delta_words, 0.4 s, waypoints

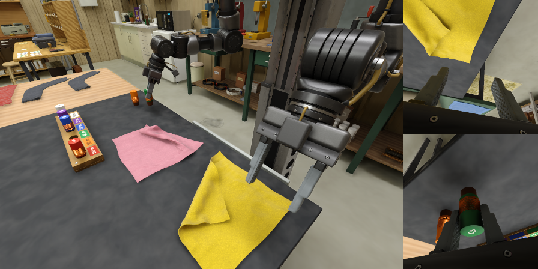R -246 317 776, -41 91 -12, 27 0 -96, 30. L 109 243 193, -36 87 -34, 69 0 -73, 66. Base. Camera 1189, -1 57 82, 100 2 0

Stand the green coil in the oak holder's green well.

R left 60 up 30 near 70 tipnear 1 ccw 6 close 5 L down 1 near 1 tipaway 1 tipright 1 B500500500
